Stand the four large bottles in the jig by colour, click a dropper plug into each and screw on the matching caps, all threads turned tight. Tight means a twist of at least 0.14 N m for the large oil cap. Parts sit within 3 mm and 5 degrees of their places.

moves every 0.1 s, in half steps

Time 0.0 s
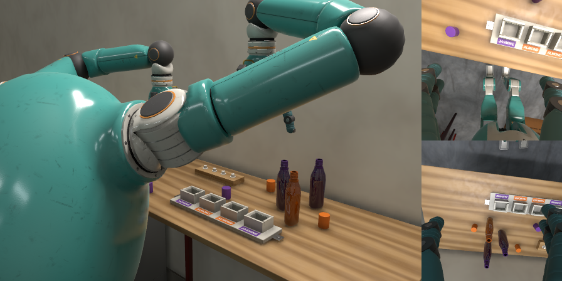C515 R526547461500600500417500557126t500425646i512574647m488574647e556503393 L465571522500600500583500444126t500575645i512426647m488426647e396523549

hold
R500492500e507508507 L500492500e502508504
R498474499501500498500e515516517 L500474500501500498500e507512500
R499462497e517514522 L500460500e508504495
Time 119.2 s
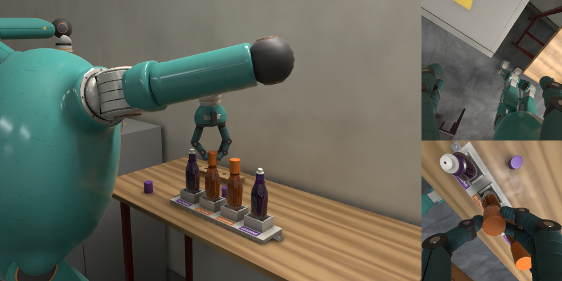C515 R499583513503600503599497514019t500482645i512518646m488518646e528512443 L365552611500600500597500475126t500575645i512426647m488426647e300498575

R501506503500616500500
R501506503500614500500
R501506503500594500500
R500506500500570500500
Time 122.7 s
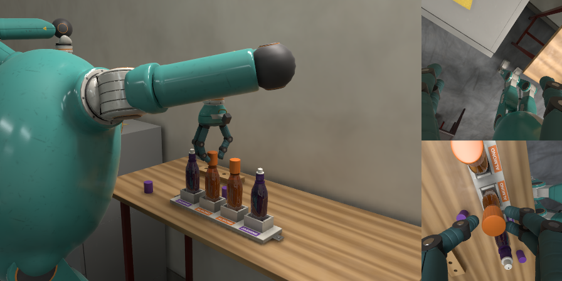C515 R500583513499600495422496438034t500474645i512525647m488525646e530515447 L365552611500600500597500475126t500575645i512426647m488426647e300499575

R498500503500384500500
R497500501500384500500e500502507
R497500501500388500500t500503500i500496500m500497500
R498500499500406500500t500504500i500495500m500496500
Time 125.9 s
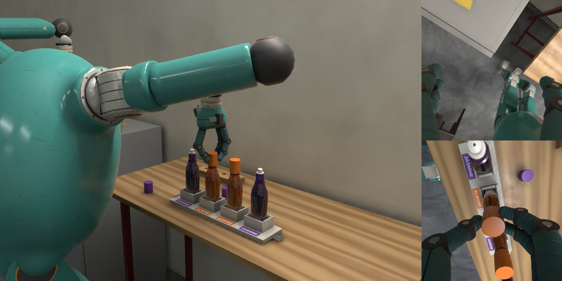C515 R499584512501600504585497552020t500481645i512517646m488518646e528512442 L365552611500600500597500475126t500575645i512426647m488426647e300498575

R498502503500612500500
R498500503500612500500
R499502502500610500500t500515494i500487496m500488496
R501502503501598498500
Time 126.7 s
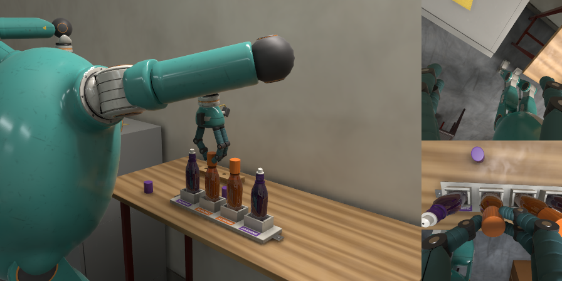C515 R499584513505600500577496436019t500481645i512517647m488518646e529512447 L365552611500600500597500475126t500575645i512426647m488426647e300498575

hold
R500500500
hold
Rt500512496i500490497m500490497
Rt500504499i500497499m500497499
R500498500t500499500i500501500m500501500
Rt500498500i500502500m500502500
R500500500500496500500t500497500i500503500m500503500
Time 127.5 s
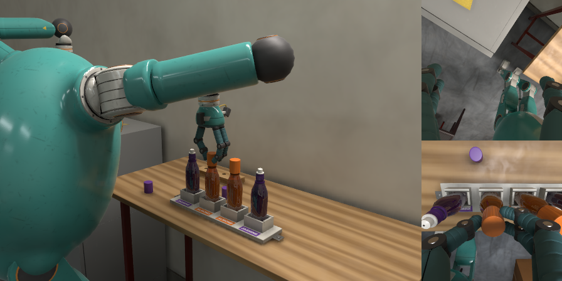C515 R499584513505600500576496435023t500479645i512519647m488520646e529512447 L365552611500600500597500475126t500575645i512426647m488426647e300498575

R500500500500478500500t500496500i500504500m500504500
R500500500500456500500t500495500i500507500m500505500
R501500498500430500500t500497500i500505500m500503500
R499500497500410500500i500503500m500502500
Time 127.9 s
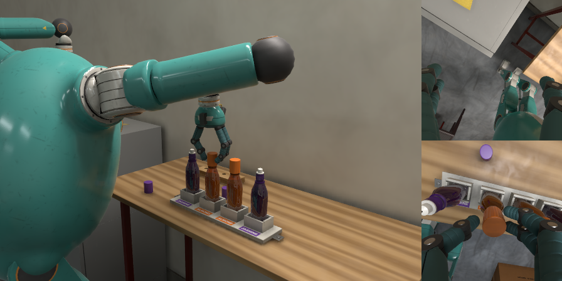C515 R499584513504600501592496461033t500475645i512524647m488524646e529512446 L365552611500600500597500475126t500575645i512426647m488426647e300498575

R499500497500402500500
R501500498500400500500
R501500498500398500500e497496486 Le501500498
R501500498500398500500
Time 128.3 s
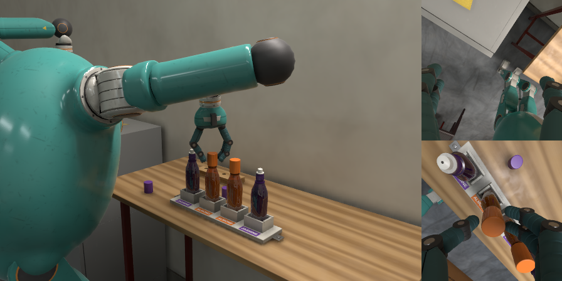C515 R499584513502600504594496533034t500474645i512525647m488525646e529513443 L365552611500600500597500475126t500575645i512426647m488426647e300498575

R501500498500400500500t500499500
R501500498499400502500
R503500499500398500500
R503500499500402500500t500504500i500495499m500496500e498498496
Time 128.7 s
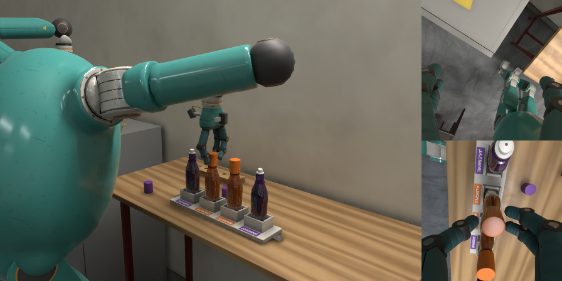C515 R499584512499600505547496588034t500474645i512525647m488525646e528513441 L365552611500600500597500475126t500575645i512426647m488426647e300498574

R503500499500420500500i500494499
R502500501500440500500t500504500i500494500m500495500
R502498501500466500500t500504500i500495500m500495500
R500500500t500504500i500496500m500496500
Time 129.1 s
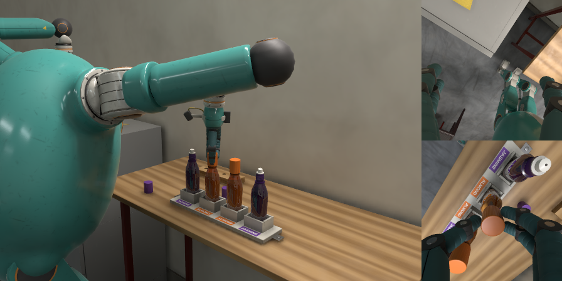C515 R500584512497600504503496600025t500478645i512519647m488520646e528513441 L365552611500600500597500475126t500575645i512426647m488426647e300498574

Rt500504500i500495500m500495500
R498500499500506500500t500499500i500500499m500495500
R498500499500526500500t500504499i500497499m500497499
R500502500500550500500t500513495i500491497m500492497
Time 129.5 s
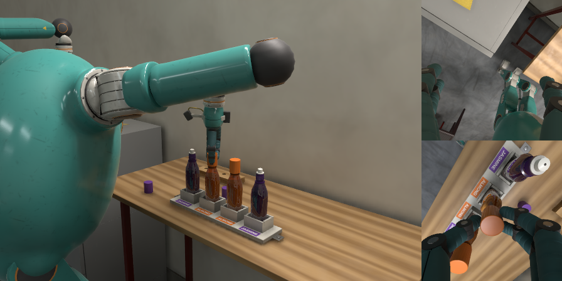C515 R499584512497600504510496599022t500478646i512518646m488517647e528513441 L365552611500600500597500475126t500575645i512426647m488426647e300498574

R499502502500582500500t500520492i500486495m500488495
R497502501500604500500t500515494i500489496m500490496
R497502501500614500500i500488496m500489496e499494509
R497502501500618500500t500514495
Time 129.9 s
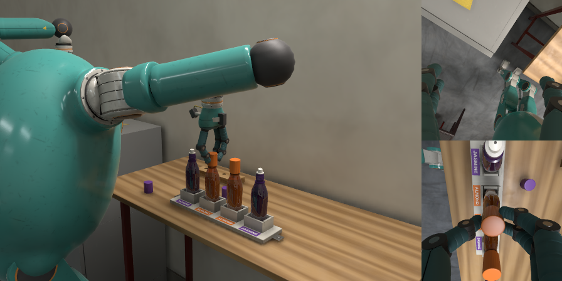C515 R499584512500600505572497569019t500481645i512517646m488517646e528513442 L365552611500600500597500475126t500575645i512426647m488426647e300498574

R498502503500618500500
R499502502500616500500
R499502502500604500500t500517494i500487496m500488496
R499502502500588500500t500519492i500486495m500486495e500496512
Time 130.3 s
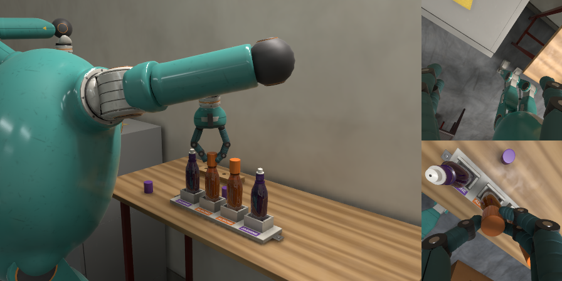C515 R499584513504600503600497494019t500481645i512517646m488517646e529513444 L365552611500600500597500475126t500575645i512426647m488426647e300498574

R499502502500570500500t500521491i500484494m500484494
R501502503500550500500
R502502501500528500500t500520491
Ri500485494m500483493
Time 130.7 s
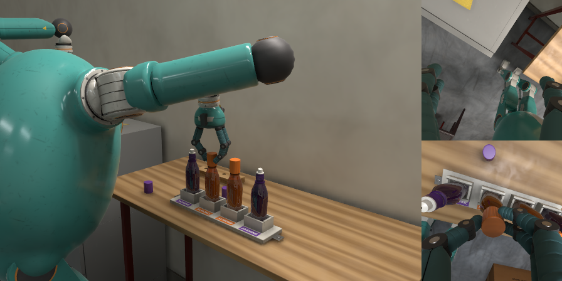C515 R499584513505600501591496458019t500481645i512516646m488518646e529512446 L365552611500600500597500475126t500575645i512426647m488426647e300498574

hold
hold
R500502500500518500500
R500502500500534500500
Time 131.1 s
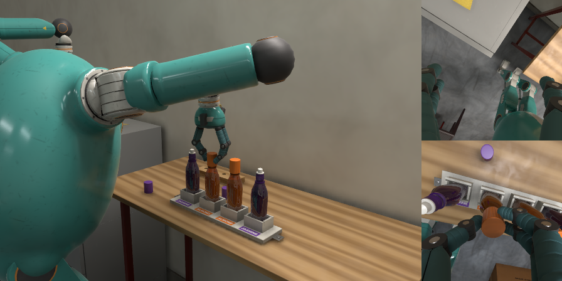C515 R499584513505600501588496453018t500481645i512515646m488518647e529512446 L365552611500600500597500475126t500575645i512426647m488426647e300498574

R500502500500526500500i500487496m500482493
R498500499
hold
hold
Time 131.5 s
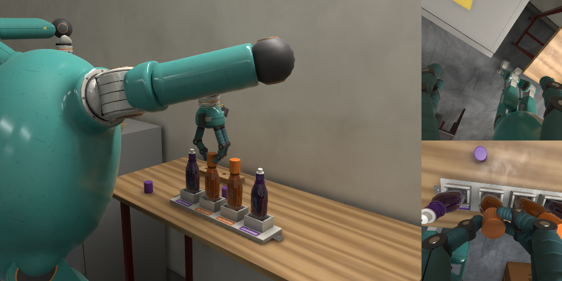C515 R499584513505600500583496444018t500482645i512514646m488519647e529513447 L365552611500600500597500475126t500575645i512426647m488426647e300498574

Rt500515494i500492497m500485495
R498500499t500505498i500497499m500495498
Rt500499500i500501500m500501500
Rt500498500i500502500m500502500
Rt500497500i500504500m500503500
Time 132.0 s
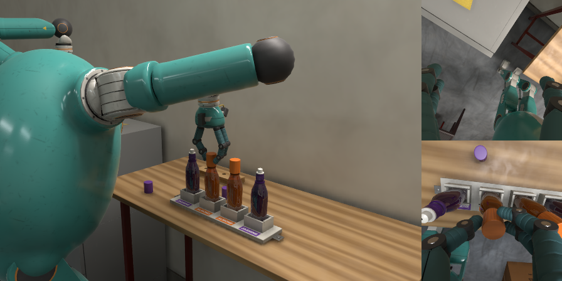C515 R499584513505600500583496444022t500479645i512515646m488521647e529513447 L365552611500600500597500475126t500575645i512426647m488426647e300498574

R500500500t500496500i500505500m500503500
Rt500494500i500510500m500504499
Rt500497501i500508501m500503500
hold
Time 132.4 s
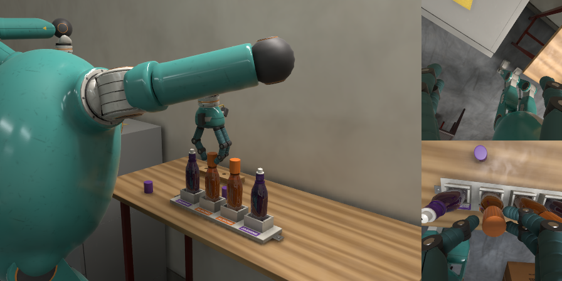C515 R499584513505600500583496444033t500474645i512524646m488525647e529513447 L365552611500600500597500475126t500575645i512426647m488426647e300498574

hold
R500490500t500499500
R500476500t500496500i500504500m500503500
R497458505502494501500t500493500i500506500m500505500
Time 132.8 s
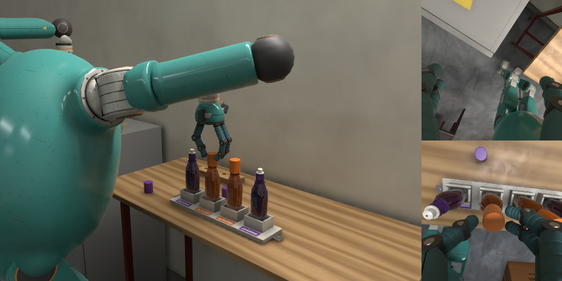C515 R499581513505600501583496444037t500472646i512527647m488527647e529512446 L365552611500600500597500475126t500575645i512426647m488426647e300498574

R491450514499484502500m500505500
R475460536499456502500e501480543
R459478561499426502500e508494581
R449494574498408503500e506502599
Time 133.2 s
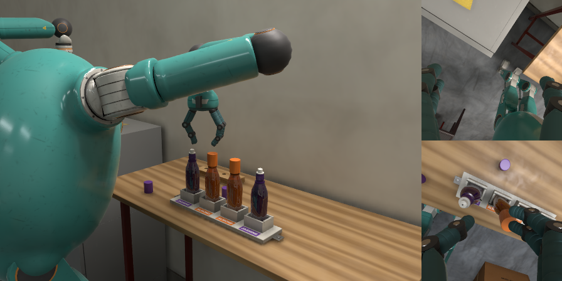C515 R493573523503600502598497481046t500468646i512531647m488531647e529508455 L365552611500600500597500475126t500575645i512426647m488426647e300498574

R447504573498404503500e500514604
R444510566499402502500e496520599
R442518558499402502500e491522593
R442528551497402501500e488524587
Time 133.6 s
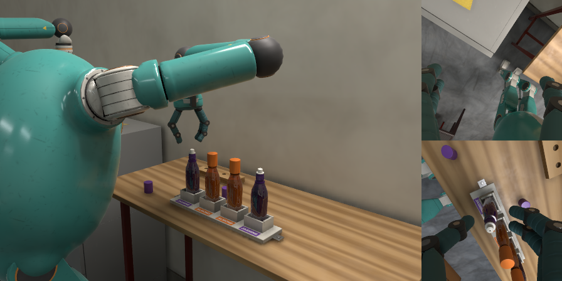C515 R480576536500600501586499551046t500468646i512531647m488531647e529512476 L365552611500600500597500475126t500575645i512426647m488426647e300498574

R439538544497404501500e482528585
R437546536497404501500e481534578
R438546532500402500500e475532574
R435554525502402501500
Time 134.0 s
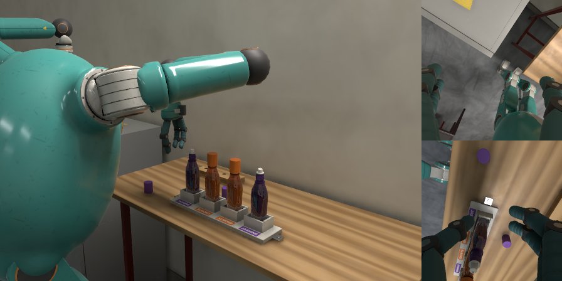C515 R467586544500600500531500595046t500468646i512531647m488531647e524519494 L365552611500600500597500475126t500575645i512426647m488426647e300498574

R432558521502404501500
R433564517500404500500
R435564516500406500500
R442560513500416500500e466534550
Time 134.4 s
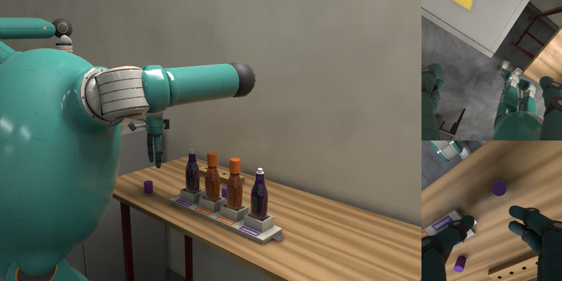C515 R452599548500600500463500593046t500468646i512531647m488531647e517529508 L365552611500600500597500475126t500575645i512426647m488426647e300498574

R453554511500432500500e467528541
R470540507500454500500
R483528504500476500500
hold
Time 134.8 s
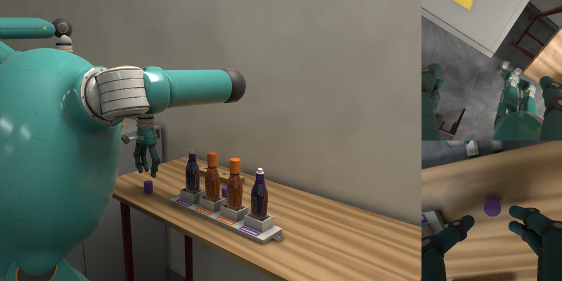C515 R447607549501600500437501578046t500468646i512531647m488531647e512534515 L365552611500600500597500475126t500575645i512426647m488426647e300498574

R500504500
hold
hold
R500510500
R499524497
